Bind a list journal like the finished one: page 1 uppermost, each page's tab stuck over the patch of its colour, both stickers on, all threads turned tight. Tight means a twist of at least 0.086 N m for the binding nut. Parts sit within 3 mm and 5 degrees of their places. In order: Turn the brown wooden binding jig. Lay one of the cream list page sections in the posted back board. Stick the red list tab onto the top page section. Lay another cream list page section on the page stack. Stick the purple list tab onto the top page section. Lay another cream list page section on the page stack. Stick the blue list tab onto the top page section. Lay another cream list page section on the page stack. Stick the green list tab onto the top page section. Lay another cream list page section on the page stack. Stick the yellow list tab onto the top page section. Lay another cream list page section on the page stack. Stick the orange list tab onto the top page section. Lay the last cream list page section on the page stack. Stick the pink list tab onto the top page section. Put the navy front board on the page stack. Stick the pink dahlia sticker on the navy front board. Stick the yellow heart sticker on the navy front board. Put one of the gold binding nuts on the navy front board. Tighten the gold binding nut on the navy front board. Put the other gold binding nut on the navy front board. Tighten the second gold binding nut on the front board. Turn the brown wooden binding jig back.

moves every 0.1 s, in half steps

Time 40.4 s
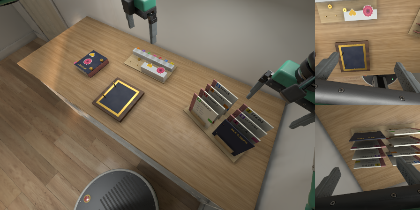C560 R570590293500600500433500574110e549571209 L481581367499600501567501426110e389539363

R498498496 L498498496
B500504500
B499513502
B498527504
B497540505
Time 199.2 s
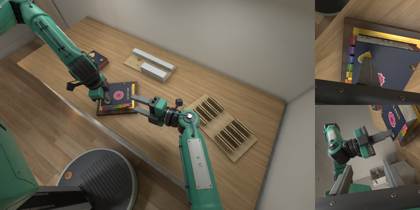C560 R470621319410509544501598482060e521604202 L434650341510599503493497600000e362573400

hold
hold
L497506499
L498496501500498500500
L500480504500494500500
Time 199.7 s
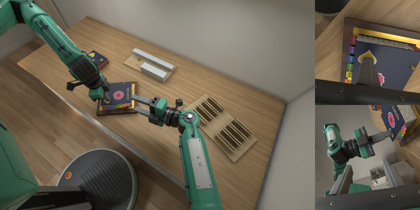C560 R470621319410509543501598482060e521604203 L434649341509600504492497600000e362573400

L502464510497486499540
L507462521497468499500
L512472534496452500500
L517482547496438500500
L518488555496428500500e488494503
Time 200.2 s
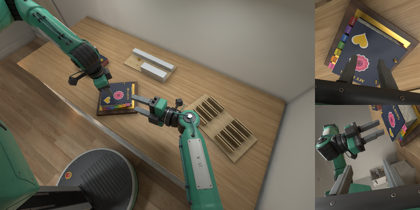C560 R470621319410509544501598482060e521604202 L437642349509600503460500592040e359570401

L519490557494424500500
L521490556494424500500
L521492556494424500500
L521492556496422500500
L519492557496424500500
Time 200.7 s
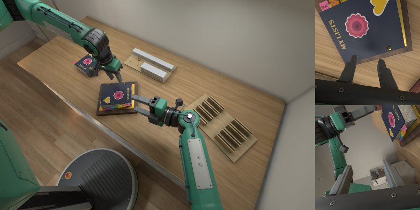C560 R470621319410509544501598482060e521604202 L444640365506600503407505536040e356571401

L518492555494424500500
L520492554494424500500e508498499
L520492554496424500500
L519496553496426500500
L519502551496424502500
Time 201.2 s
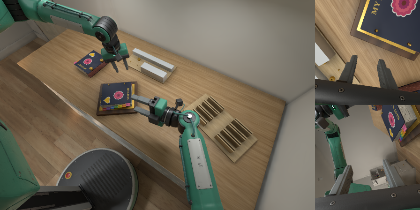C560 R470621319410509544501598482060e521604202 L449638378505600502404505474040e357571401

L517506547496424502500
L516510545498424501500
L514514544498424501500
L516514543498424501500e520508496
L516514543498422501500e522506495
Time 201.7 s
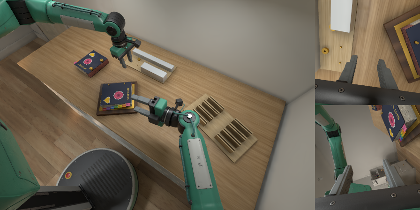C560 R470621319410509544501598482060e521604202 L454642392503600502450503414040e360575400

L516512543498422501500e524510495
L514512544498424501500e521516493
L514514544498426501500e521514493
L516514543497424499500e527514493
L516512543497424499500e527512493
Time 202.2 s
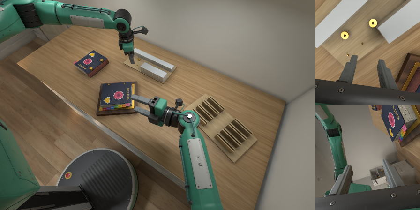C560 R470621319410509544501598482060e521604202 L459646404501600500518500402040e365577398

L516508545498424501500e531510492
L517506547499424503500e537508489
L517506547499426503500e536510487
L516508543500432500500e534512488
L510516535500448500500e530510490
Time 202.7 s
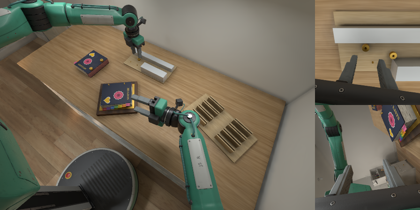C560 R470621319410509544501598482060e521604202 L464648416500600500575500434040e373580396

L505522524500464500500
L503520512500480500500
L501516502
L499508498
L497502499
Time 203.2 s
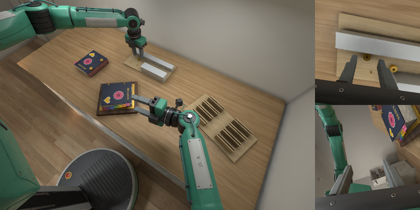C560 R470621319410509543501598482060e521604202 L465653418500600499583500444040e376582394

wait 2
L497506499502500499484
L496514500
L496524500
L497528499
L497522497
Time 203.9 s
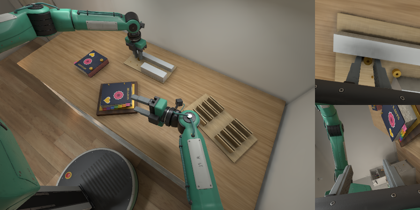C560 R470621319410509544501598482060e521604202 L465658419500600500583500444024e376584394

L498512496
L499504498
hold
hold
L497498499501500502490
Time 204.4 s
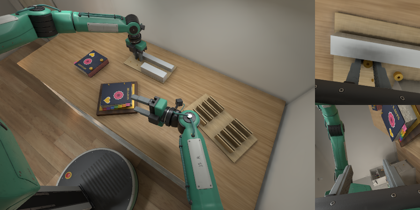C560 R470621319410509543501598482060e521604202 L465660419500600500583500444024e376585393

hold
hold
hold
hold
L499498498499500498497
hold
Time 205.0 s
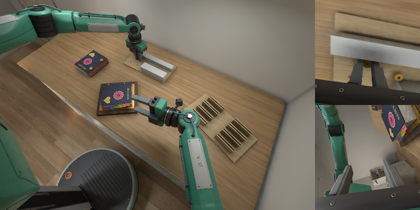C560 R470621319410509543501598482060e521604202 L465660419499600500583501444016e377585393

hold
L497490499
L497478499
L498462494500498500500
L495450487500492500500
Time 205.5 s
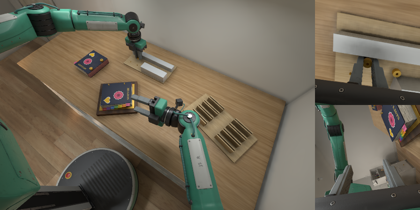C560 R470621319410509543501598482060e521604202 L465657418500600500583500444016e376584394

L492448471500478500500
L486452450500464500500e481480512
L480464426500448500500e472486511
L476470410498434501500
L476476400498428501500
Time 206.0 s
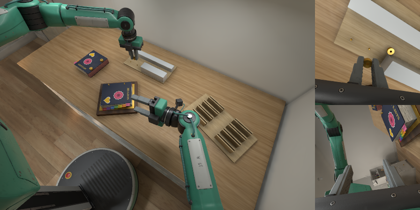C560 R470621319410509543501598482060e521604202 L461645403500600500598500480016e368580397

L476476400498428501500
L473476398498426501500
L473478398498426501500e489506500
L475480402499428503500e497506499
L478480405499430503500e506506498
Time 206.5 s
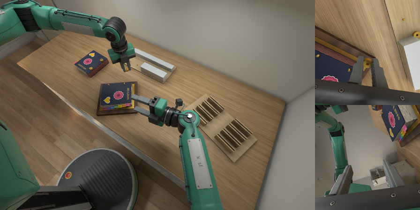C560 R470621319410509543501598482060e521604202 L454640377500600501589500545016e363581398

L481490423498444501500
L485500443498458501500
L491508467498476501500
L497510486498490501500
hold
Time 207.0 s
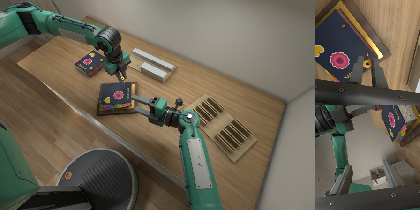C560 R470621319410509543501598482060e521604202 L451640364499600500570500572016e364584397

L497500499
hold
hold
L497510499
L498522501
L498526501
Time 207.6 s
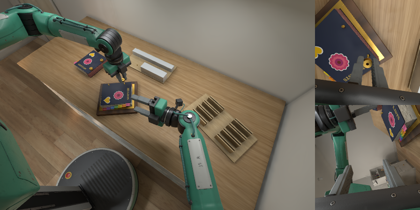C560 R470621319410509543501598482060e521604202 L451643364499600500570501572016e363586397

L499522498
L499512498
hold
hold
hold
L498502501
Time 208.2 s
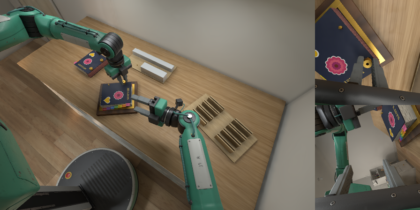C560 R470621319410509543501598482060e521604202 L451646364499600500570501572016e363587396

L498506501
L497508499
L497508499
L497508499
L499508498
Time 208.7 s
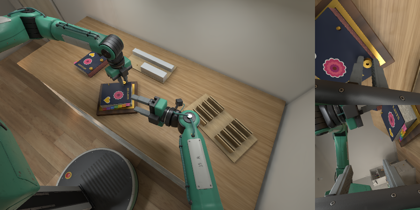C560 R470621319410509544501598482060e521604202 L451648365499600500570501572016e363588396

hold
L497498499
hold
hold
hold
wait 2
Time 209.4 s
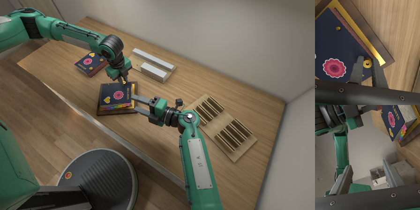C560 R470621319410509544501598482060e521604202 L451648365499600500570501572016e363589396

L499498498499528498500
L499500498499558498500
L497500499499582498500
L497500499499596498500e506482504
L497500497501604497500
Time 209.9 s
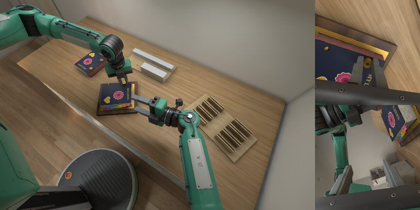C560 R470621319410509544501598482060e521604202 L451648365500600499599500514016e363586397

L497500497501606497500
L497500497500606500500e508484503
L497498497500604500500
L497498497499606498500
L495498498499600498500e505486502
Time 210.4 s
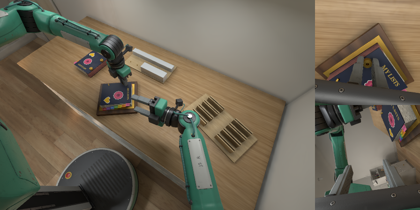C560 R470621319410509544501598482060e521604202 L451648365500600500568500426016e364582398

L496498500500576500500
L497498499500552500500
L497498499500538500500
L497498499499534498500
L497498499499534498500e503492501
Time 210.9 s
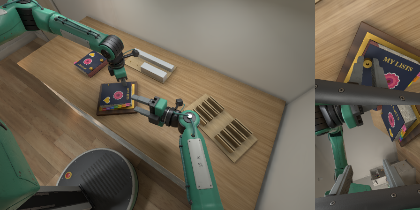C560 R470621319410509544501598482060e521604202 L451648364500600499529500404016e365580398

L497498499500540500500
L497498499500564500500
L496498500499588498500
L496498502499602498500e505484502
L496498502499606498500
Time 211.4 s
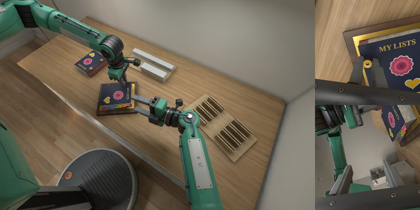C560 R470621319410509544501598482060e521604202 L451648365499600499458499409016e365577398

L496498502501606497500
L498498501501606497500e507486501
L498498501501606497500
L498498501500606500500
L498498501499606498500e509484501
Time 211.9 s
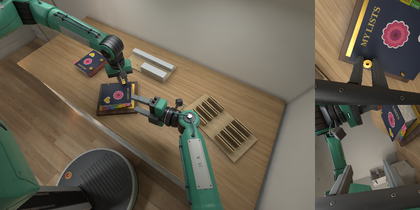C560 R470621319410509543501598482060e521604202 L451648364499600499401499484016e367574399

L498498501501606497500
L498498501501604497500
L498498501501604497500
L498498501501606497500
L500498500499606498500e504488500
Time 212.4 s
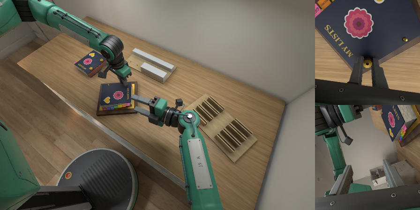C560 R470621319410509544501598482060e521604202 L450649365499600500431499572016e367571399

L500498500499606498500
L500498500501600497500
L498498501501572497500
L500498500499542498500e503490501
L500498500499526498500
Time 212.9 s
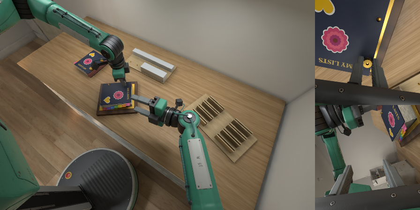C560 R470621319410509543501598482060e521604202 L451649365499600500490500600016e368568399

L500498500499522498500
L499498498500522500500
L499498498500520500500
L499498498499512498500
L499498498499504498500
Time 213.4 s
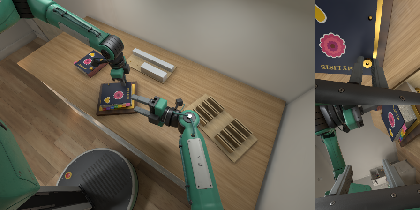C560 R470621319410509543501598482060e521604202 L451649365499600500506500600016e369567399

hold
hold
L497498499500472500509
L497498499500442500500
L497498499501416502500
L497498499501402502500e504506498
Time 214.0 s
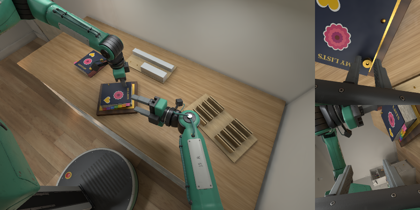C560 R470621319410509544501598482060e521604202 L451648365499600500470500595025e368569399

L499498498501396502500
L497498499501396502500
L497500499501396502500
L497500499501394502500e499514498
L500498500500394500500
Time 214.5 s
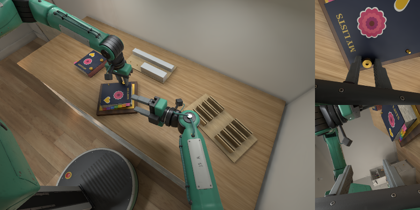C560 R470621319410509544501598482060e521604202 L451648365499600500404499529025e367572399

L498498501500396500500e499510498
L497500499501396502500
L499498498501396502500
L499498498501396502500e499514498
L497498499501396502500
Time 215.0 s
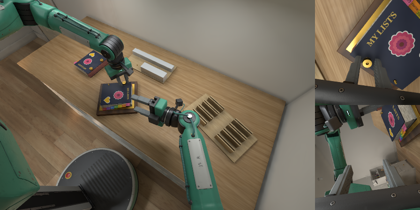C560 R470621319410509543501598482060e521604202 L451649365499600500421499438025e366575399

L497498499500394500500e499510498
L497498499500394500500
L497498499499396503500
L499500498499396503500
L499500498501396502500e499512498
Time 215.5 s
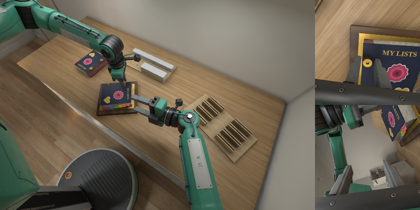C560 R470621319410509543501598482060e521604202 L451648365499600499497499400025e365579398

L497498499500396500500
L497498499500396500500
L498498501501396502500
L498498501501396502500e503512497
L499498498501394502500
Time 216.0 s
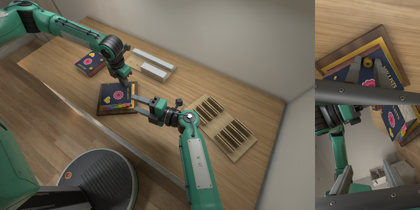C560 R470621319410509544501598482060e521604202 L451648365499600500586500449025e364582398

L499498498501396502500
L497500499500396500500e498518494
L497500499500394500500
L497498499500398500500
L498498501501410502500e500516496
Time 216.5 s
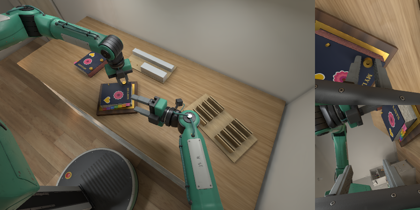C560 R470621319410509543501598482060e521604202 L451649365500600500591500541025e363587396

L500498500501432502489
L499498498500488500500
L498500496499542498500
L497500499499580498500e504484505
L497500499499598498497
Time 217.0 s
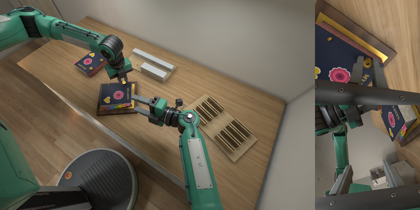C560 R470621319410509543501598482060e521604202 L451648365500600500592500539016e363587397

L497498499499606498500
L497498497499606498500e508480503
L497498497499606498500
L497498497501602497500
L497498499502578499500
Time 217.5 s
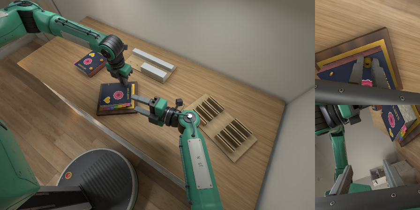C560 R470621319410509544501598482060e521604202 L451648365500600500584500446016e364582398

L497498499500550500500
L497498499500538500500
L497498499500536500500e505488502
L497498499500534500500
L497498499500540500500
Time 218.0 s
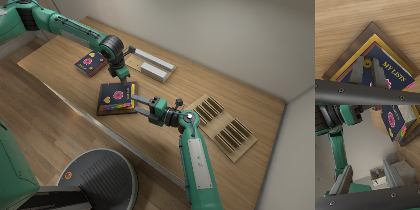C560 R470621319410509543501598482060e521604202 L451648365499600500557500418016e365580398

L497498499499564498500
L497498499499590498500
L497498499499602498500e507486501
L497498499499606498500
L497498499499604498500
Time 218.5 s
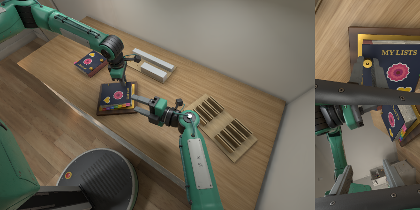C560 R470621319410509543501598482060e521604202 L451648365499600500481499402016e365577398

L497498499499604498500e507486501
L497498499501606497500
L498498501501608497500
L498498501499608498500e509484501
L498498501499606498500
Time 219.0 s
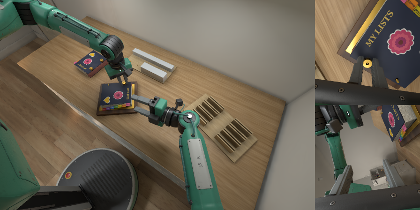C560 R470621319410509544501598482060e521604202 L451649364499600499412499452016e367573399

L498498501501606497500
L498498501501604497500
L498498501501608497500e506490500
L498498501501608497500
L498498501501606497500
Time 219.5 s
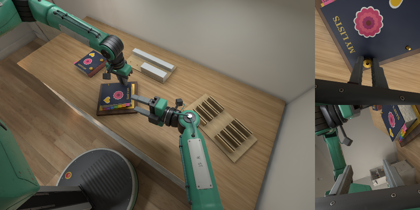C560 R470621319410509544501598482060e521604202 L451649365499600500416499555016e367571399

L500498500499604498500e504490500
L500498500499606498500
L499498498499604498500e504488500
L497498499499592498500
L497498499499574498500
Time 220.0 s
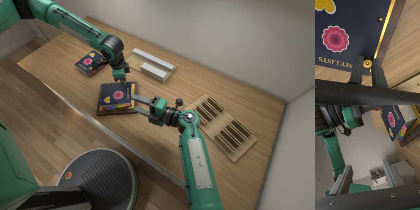C560 R470621319410509543501598482060e521603202 L451649365499600500494500600016e369568399

L497498499499542498500
hold
hold
hold
L497498499500472500509
